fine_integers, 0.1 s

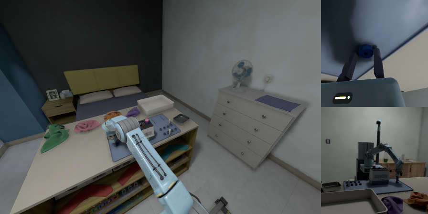R 712 139 33, 0 0 -100, -76 65 0, 41. Base. Camera 18 138 728, 74 -44 -50, -51 -86 0
71183,13932,3341,13152,-28510,12,4131,0,0,0

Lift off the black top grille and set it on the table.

71218,13795,6741,12902,-28624,12,3531,0,0,0
